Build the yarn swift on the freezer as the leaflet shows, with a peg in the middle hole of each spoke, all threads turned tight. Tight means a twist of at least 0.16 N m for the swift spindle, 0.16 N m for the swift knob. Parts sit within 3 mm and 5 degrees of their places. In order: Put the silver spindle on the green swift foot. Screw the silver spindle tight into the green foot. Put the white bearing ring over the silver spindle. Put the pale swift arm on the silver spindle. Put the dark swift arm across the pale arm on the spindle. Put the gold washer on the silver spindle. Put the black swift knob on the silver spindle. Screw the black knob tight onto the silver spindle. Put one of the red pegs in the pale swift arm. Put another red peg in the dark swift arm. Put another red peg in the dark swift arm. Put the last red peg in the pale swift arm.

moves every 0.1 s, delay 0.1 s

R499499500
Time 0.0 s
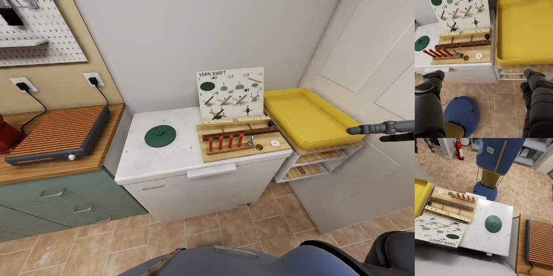C546 R631571331465575556594528522152t500408677i515590678m485590678e674503171 E496546

B499504499
B497513495
B494524490
B491536485
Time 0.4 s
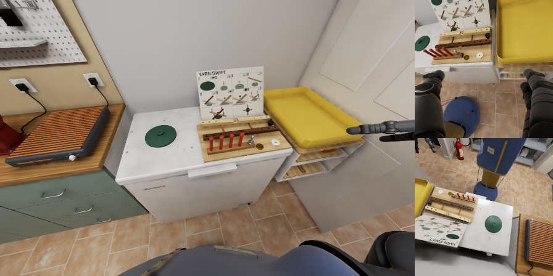C546 R630571331464575556593529522152t500408677i515590678m485590678e672503171 E496546

B489547481
B488554478
B487559476
B486562475
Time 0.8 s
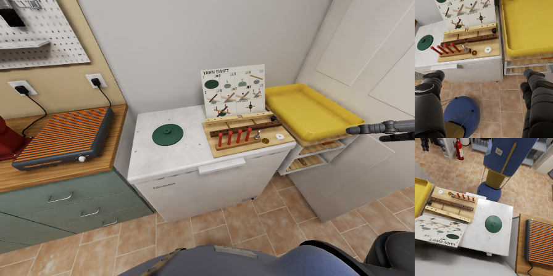C546 R630570331464575556593528522152t500408677i515590678m485590678e677503174 E496546

B486560476
B487557477
B488551480
B490542483
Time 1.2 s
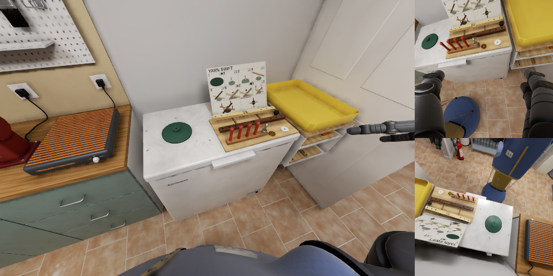C546 R632570331465574557594528522152t500408677i515590678m485590678e674503172 E496546

B493532487
B495520492
hold
hold
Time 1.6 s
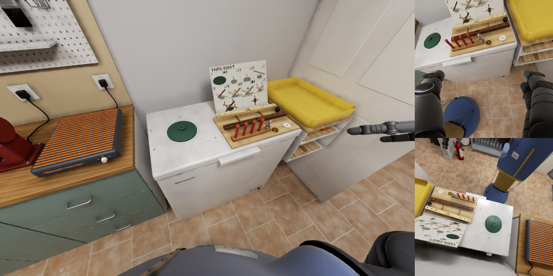C546 R632570331465575557594528522152t500408677i515590678m485590678e675503172 E496546

hold
hold
hold
hold
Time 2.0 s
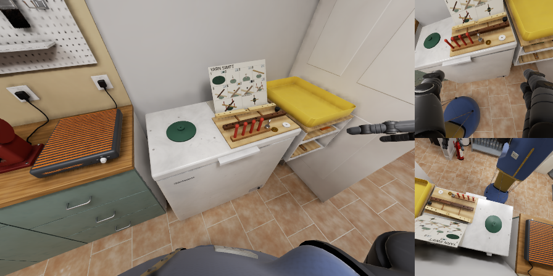C546 R631571331464575556593528522152t500408677i515590678m485590678e673503171 E496546

hold
hold
R496500505498502499500t500501500i500499500m500499500
R492500511496505499500t500506503i500496502m500496502
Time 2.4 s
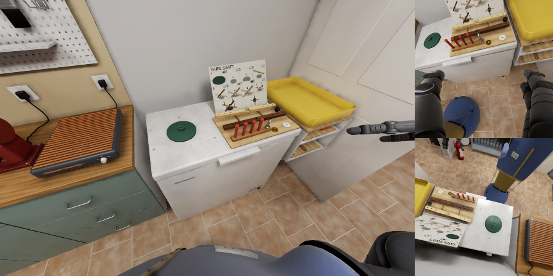C546 R631571332465575556594528520152t500408677i515590678m485590678e674502173 E496546

R490500514495506499500t500503500i500497500m500497500
R490500515495507499500t500505502i500496502m500496502
R490501515494507498500t500514504i500489503m500489503
R490501514494507498500t500502499i500498499m500498499
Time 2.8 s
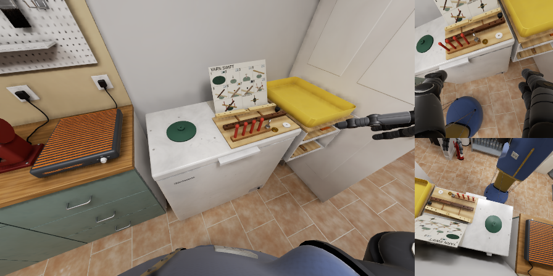C546 R628571337471579554596528510150t500414679i515586680m485586680e678499182 E496546

R490501514495507499500t500498497
R490500514495507499500t500495496i500503497m500503497
R491500514495507498500t500501498i500499498m500499498
R490500514495506499500t500504499i500497499m500497499
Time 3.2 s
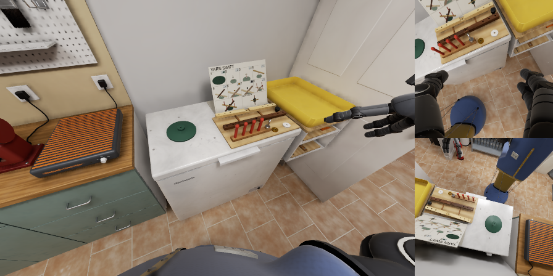C546 R624572344480585549597526496144t500416677i515582678m485582678e683492201 E496546

R490500514495506499500t500506500i500495500m500495500
R490501514494507499500i500495500m500495500
R490501514495507499500i500494500m500494500
R490500514495507499500t500502500i500495500m500495500
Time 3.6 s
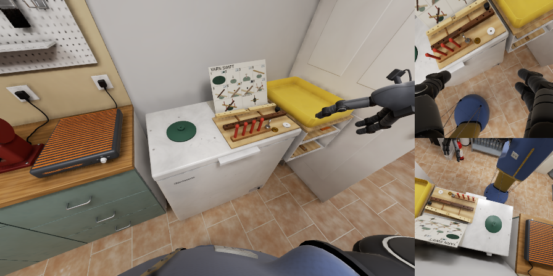C546 R620573350485589543596524484132t500422677i515576678m485576678e685487217 E496546

R491500513496507499500t500502500i500495500m500495500
R491500513496507499500t500506500i500495500m500495500
R490500513497507499500t500503500i500495500m500495500
R490500513497507500500t500506500i500494500m500494500
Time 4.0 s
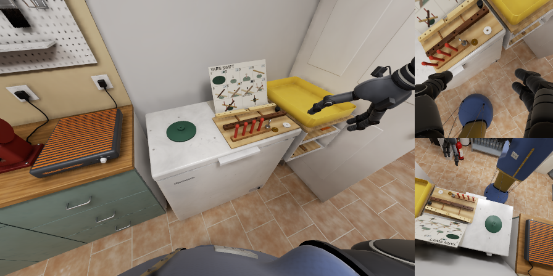C546 R617574356491592538594521472121t500427677i515570678m485570678e683479232 E496546

R491500513497507500500t500502500
R491500513498507500500t500506500i500495500m500495500
R491500513498507500500t500503500
R491500512498507500500t500503500i500495500m500495500
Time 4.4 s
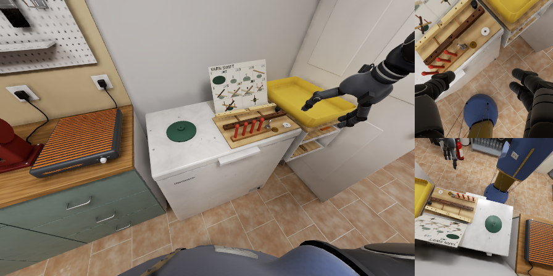C546 R614575361495593535590520462111t500431677i515565678m485565678e679473241 E496546

R491500513499507500500t500503500
R490500513499507501500t500504500i500495500m500495500
R491500512499507501500t500504500
R491501512499507501500t500504500i500495500m500495500
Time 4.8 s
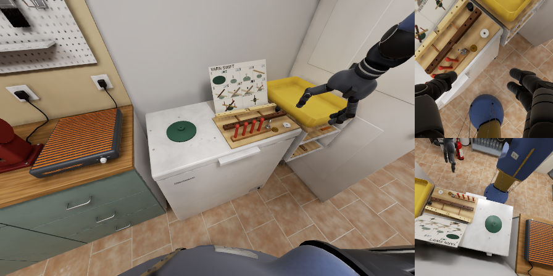C546 R610576367498595532585519450102t500436677i515559678m485559678e672464254 E496546

R491500513500507501500t500504500
R491500513500508501500t500507500i500495500m500495500
R491500512500508500500t500504500
R491500513501507500500t500507500i500495500m500495500
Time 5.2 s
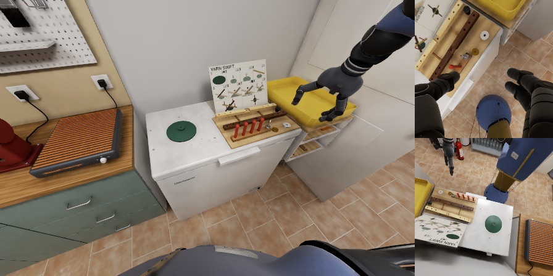C546 R607577373501595531578519441090t500442677i515555678m485555678e666459263 E496546

R491501513501507501500t500502500
R491501512501508501500t500506500i500495500m500495500
R491502512500508501500i500496500m500496500
R491502513500508501500t500504500i500495500m500495500
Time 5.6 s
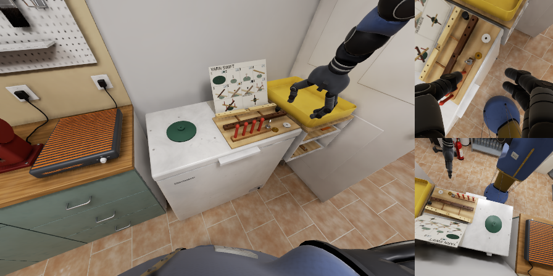C546 R603578379504595531571520432080t500447677i515550678m485550678e661455272 E496546

R491503514499507501500t500505500i500496500m500496500
R490503513499507502500t500505500i500495500m500495500
R490504514499508502500t500505500e497506524
R491506514498508501500t500505500i500495500m500495500e502514528
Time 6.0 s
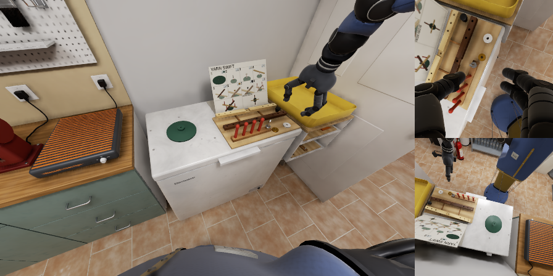C546 R600580386505596529561520424070t500453677i515545678m485545678e656454282 E496546

R491508514497507501500t500505500e499513529
R490509515497507502500t500507499i500495500m500495500e497512529
R489511516495508502500t500517496i500487498m500487498e494511532
R489515517494508503500t500505500i500495500m500495500e493515536
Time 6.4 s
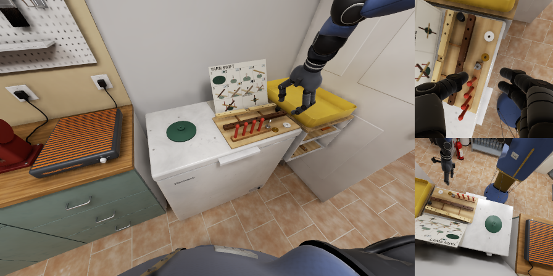C546 R596585392506597522552516416053t500462676i515538677m485538677e653458295 E496546

R488519520492507503500t500502500e489516540
R489523520489507504500t500505500i500495500m500495500e486516543
R489525518489507504500t500501500i500499500m500499500e493526542
R491524515491506503500t500508499i500494499m500494499e498530537
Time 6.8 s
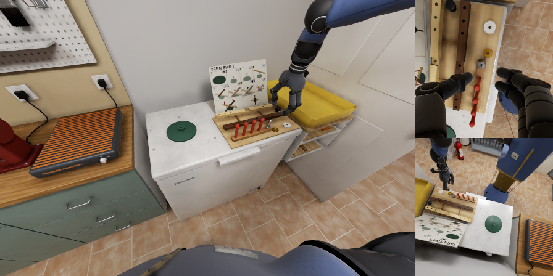C546 R591595401503600506541505409042t500468675i515532677m485532677e648465313 E496546

R494522509495504502500t500500501i500499501m500499501
R496519504498502502500t500508499i500494499m500494499
R497515500t500499501i500499501m500499501
R499511499500500500500t500504499i500496499m500496499
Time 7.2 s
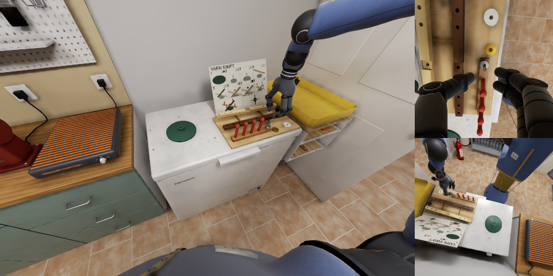C546 R589604403500600500537500407033t500473675i515529677m485529677e647472321 E496546

R499506499t500497501i500500501m500500501
hold
Ri500501501m500501501
hold
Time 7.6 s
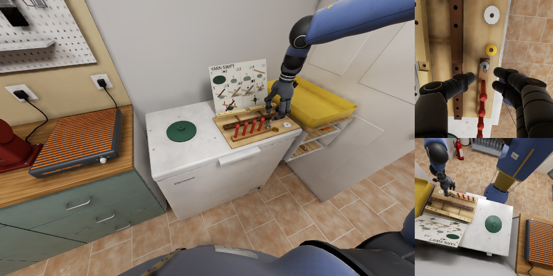C546 R589606403500600500538500407036t500470676i515529678m485529678e647472322 E496546

hold
hold
R498498499
R498497498
hold
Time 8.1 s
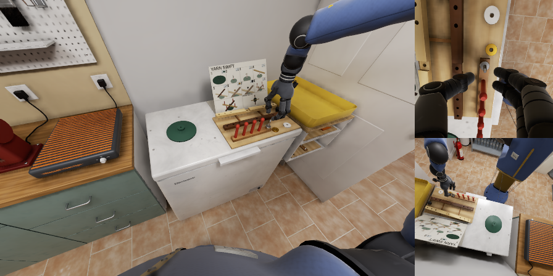C546 R589606403500600500538500407036t500470676i515529678m485529678e647472321 E496546

hold
hold
R500505499
R500512500
R501517500
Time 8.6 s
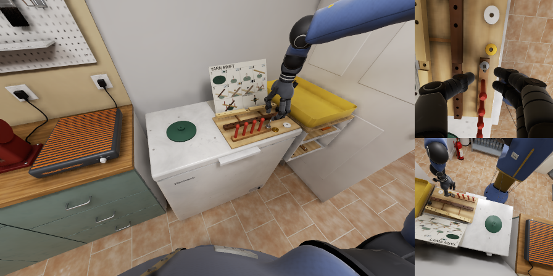C546 R589607403500600500538500407036t500470676i515529678m485529678e647474323 E496546

R502518500
R501518499
R500516498
R499515498
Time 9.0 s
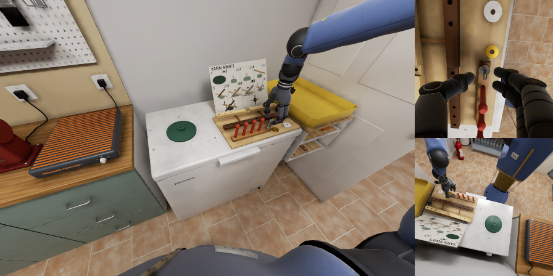C546 R590615404500600500538500407036t500470676i515529678m485529678e647476325 E496546

R499514499e506514506
R499513499500500501500e506514506
R500513499
R499511499
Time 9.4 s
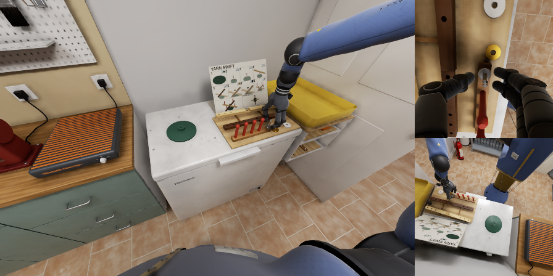C546 R590622404500600500538500407036t500470676i515529678m485529678e648481328 E496546

R499509499
R499504498
hold
hold
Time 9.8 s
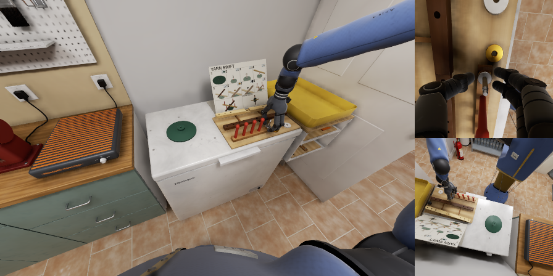C546 R590626403499600500538500407036t500470676i515529678m485529678e648483329 E496546

Rt500503501i500495500m500495500
Rt500504501
Rt500505500i500495500m500495500
Rt500506500i500495500m500495500
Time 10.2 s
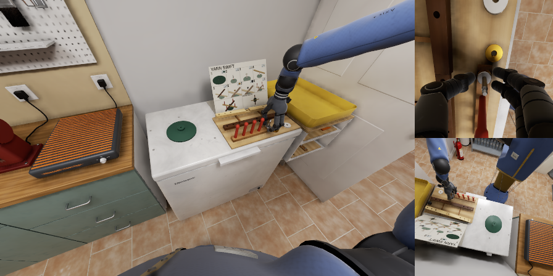C546 R590626403499600500538500407031t500472677i515526678m485526678e648483329 E496546

Rt500506500i500495500m500495500
Rt500505500i500495500m500495500
Rt500499500i500494500m500495500
Rt500502499i500498499m500499499
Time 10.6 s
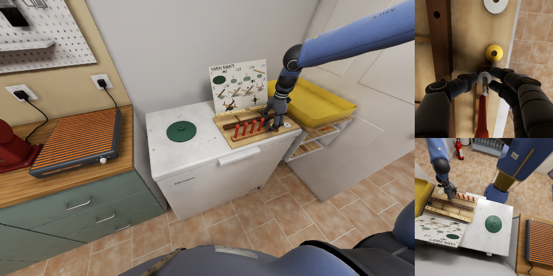C546 R590626403499600500538500407020t500478677i515521679m485520679e648483329 E496546

R499499499t500511496i500494497m500494497
Rt500520492i500489495m500489495
R499498499t500523490i500484494m500485494
R499495499
R499492499m500485494
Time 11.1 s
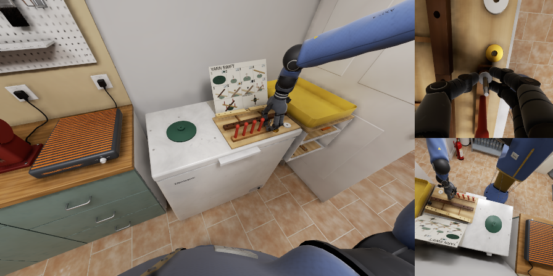C546 R590626403499600500538500407017t500480676i515519678m485519677e648483329 E496546

R499491499
R499490499t500520492i500483494
R499486499
R499483499
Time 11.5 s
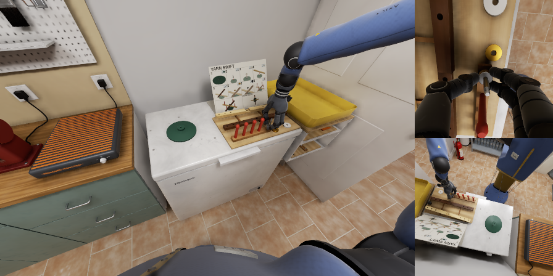C546 R590623403499600500538500407016t500480676i515520678m485519677e648481327 E496546

R499484499
R499488499
R499493499
hold
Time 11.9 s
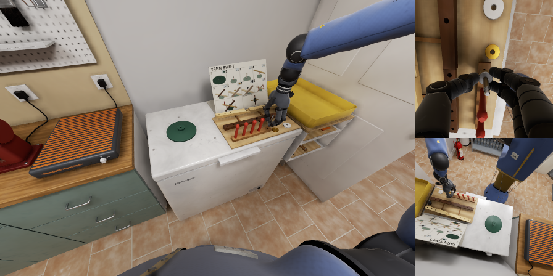C546 R590617404499600500538500407016t500480676i515519678m485519677e648478326 E496546

hold
R499489499
R499479499
R498465499e501489489
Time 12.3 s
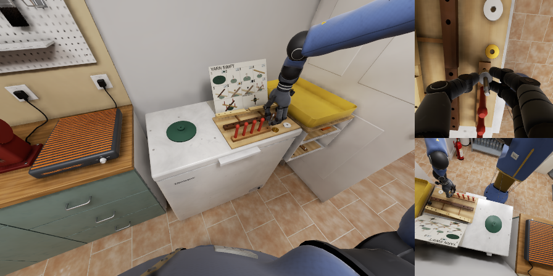C546 R590615403499600500538500407016t500480676i515519678m485519677e648477325 E496546

R495456499501499499500e499485487
R482460499505495499500e501491491
R467472499508490498500e502500498
R459485498511488497500e497500503
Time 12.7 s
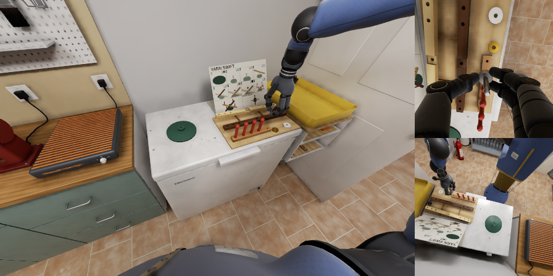C546 R585599404500600506542505410016t500480676i515519678m485519677e648472319 E496546

R455494499512487498500
R452497498511485498500e492503512
R451497498510484498500e494510516
R449498498509484499500e487505517
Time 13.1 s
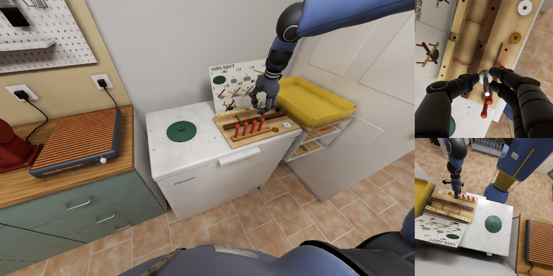C546 R563596404501597524563518425016t500480676i515519678m485519677e644471324 E496546

R447498499508484499500e480500519
R444498498506483498500e481509525
R445498499504483498500e480511526
R451499500503485499500e477503520
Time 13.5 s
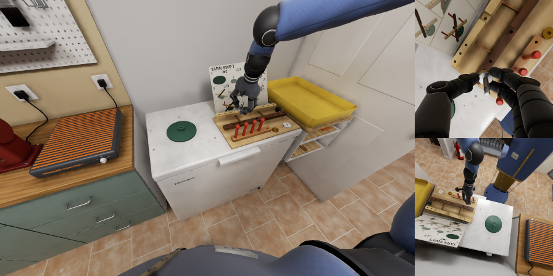C546 R540596404497595532580522444016t500480676i515520678m485519677e633472334 E496546

R457498499502487499500e477499516
R463498498501488499500e485510518
R468498499501490499500e495524522
R474500500500492500500e499532523
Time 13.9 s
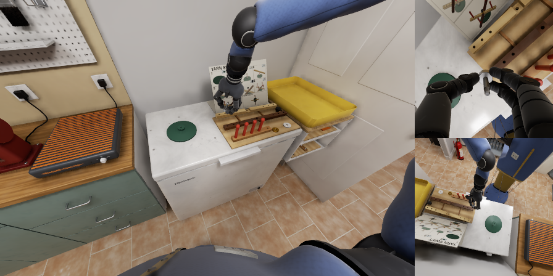C546 R525596404493594533589521459016t500480676i515519678m485519677e625472340 E496546

R478501500500493500500e501533521
R479500499500494499500e501536522
R479500498500494499500e500540523
R479500499500494499500e499548525
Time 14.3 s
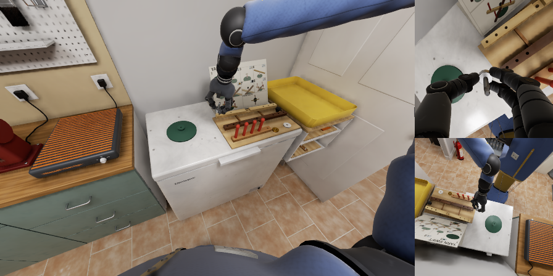C546 R515597404491594532593520469016t500480676i515520678m485519677e623490352 E496546

R483500499500495499500e499547523
R491500498500497499500e500529513
R497499498500499500500
hold
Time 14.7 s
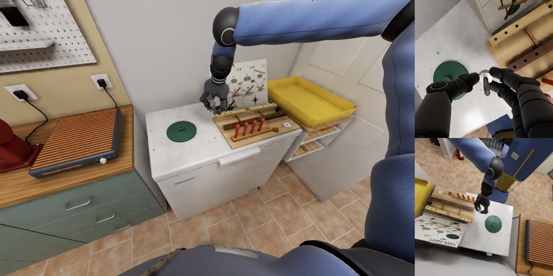C546 R510597403490594531595519474016t500480676i515520678m485519677e623502358 E496546

hold
hold
R499499500
hold
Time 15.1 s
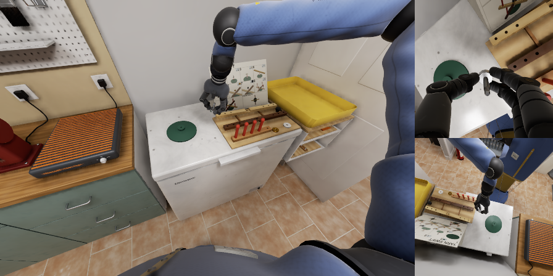C546 R510597403490594531595519474016t500480676i515520678m485519677e623502358 E496546

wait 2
R500498499t500519492i500482493
R501498499 B500500501
R502498499 B499500502
R502499499500501500500 B499500503
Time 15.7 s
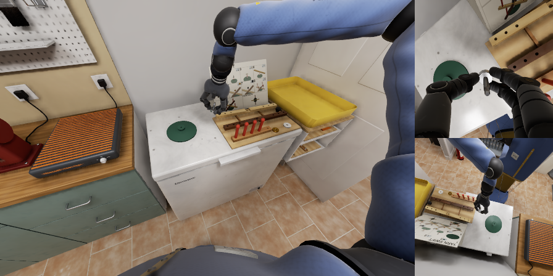C546 R511597404490594531595519474016t500480676i515519678m485519677e623502357 E496546

R502498499 B499501503
R503498499 B499501503
R504498499500501499500 B500500504
R505499500 B500500505
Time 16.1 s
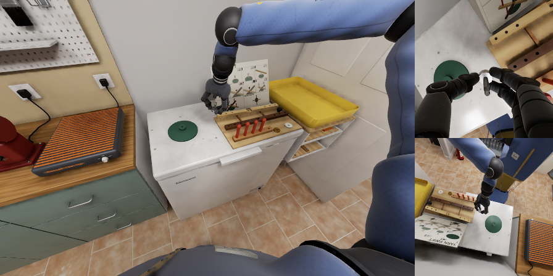C546 R513597404490594531594519473016t500480676i515519678m485519677e624502357 E496546

R506499500500501500500 B499500505
R506498499 B498500505
R507497499501501500500e509506497 B499500506
R507498500501502500500 B499500507
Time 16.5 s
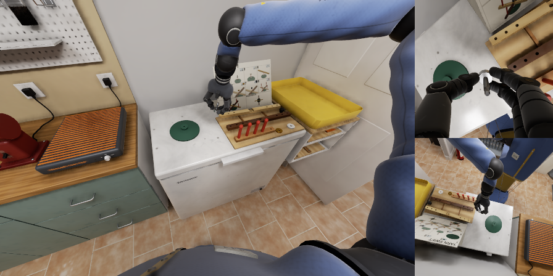C546 R516597404491594531594519471016t500480676i515519678m485519677e627502356 E496546

R508499500 B498500507
R508498499500501500500 B498500507
R509498499500502500500 B499500508
R510498500 B498500509
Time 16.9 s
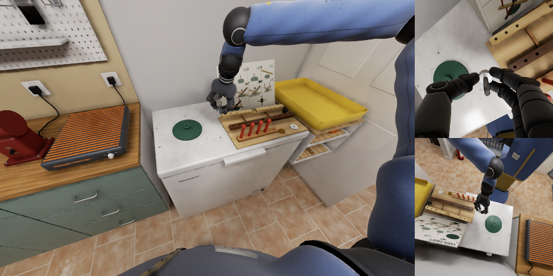C546 R520597404491594532593519469016t500480676i515519678m485519677e630502354 E496546

R511499500500502499500e510505496 B498500509
R511498499500502499500e510507497 B498500509
R511498499500502500500e511505495 B498500509
R512498499500502500500e512502493 B498501510
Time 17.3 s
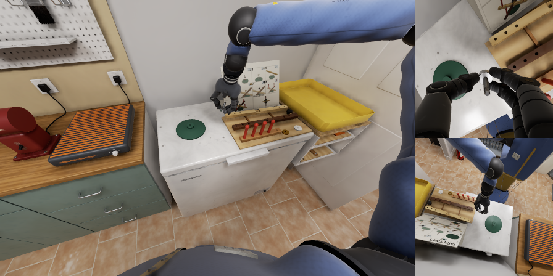C546 R524597405493594532592519467016t500480676i515519678m485519677e633503353 E496546

R513498499500502500500e512504493 B498501511
R513498500500502500500e512504493 B498500511
R514499499500503499500e512504494 B498500511
R515499499 B498500512
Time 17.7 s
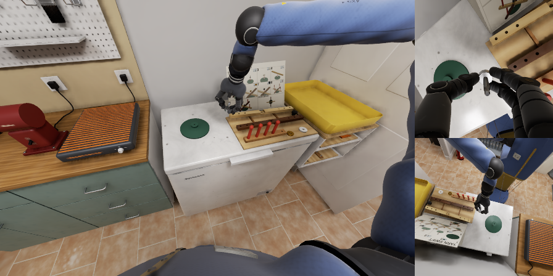C546 R531597405493594532591519463016t500480676i515519678m485519677e638504349 E496546

R514498499500502500500 B497500512
R515498499500503500500 B497500513
R516498498500503500500 B497500513
R516498498500503499500e514507492 B497500513
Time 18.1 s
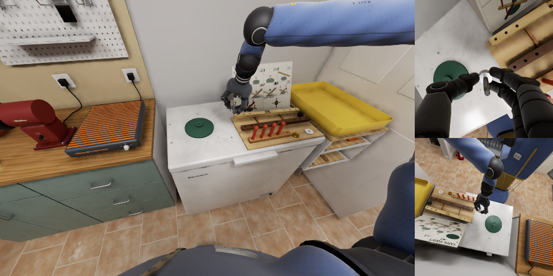C546 R538597405495594533590519460016t500480676i515519678m485519677e643504346 E496546

R517498498500503499500 B498501513
R516499498500503500500 B498501513
R516499498500503500500 B497500514
R518498497500503500500 B497500515
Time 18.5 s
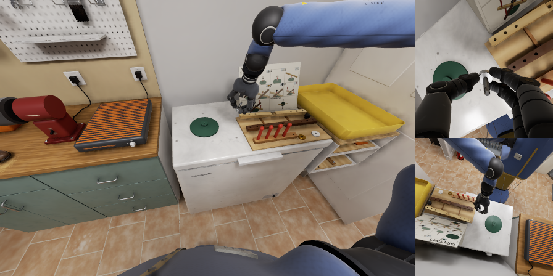C546 R545597405496594533588519456016t500480676i515519678m485519677e648506342 E496546

R518497496500503500500e517508489 B497500515
R518498497500503499500 B497500515
R518499497500503499500 B497500515
R518498497500503500500 B497500515
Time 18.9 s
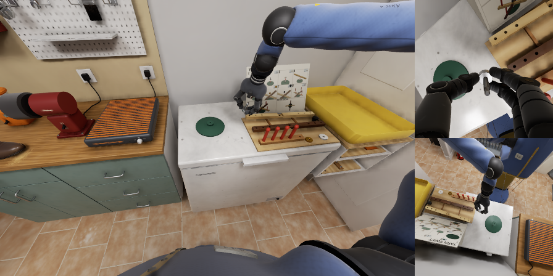C546 R554597404498594533586518452016t500480676i515519678m485519677e654507338 E496546

R519498496500503500500 B496500515
R520498496500503499500e516509488 B496501516
R519498495500503499500 B497501516
R518499496500503500500 B497500516
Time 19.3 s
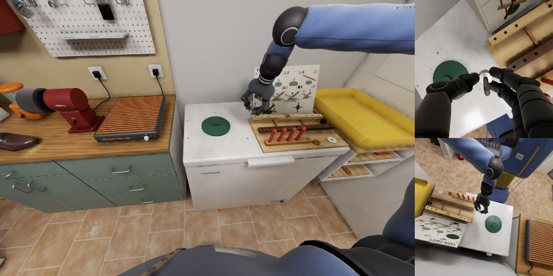C546 R562597403499594533584519449016t500480676i515519678m485519677e659509333 E496546

R520498496500504500500 B497500516
R521498494500504500500 B497500516
R519498494500503499500e516509486 B496500516
R519498494500503499500 B496500517
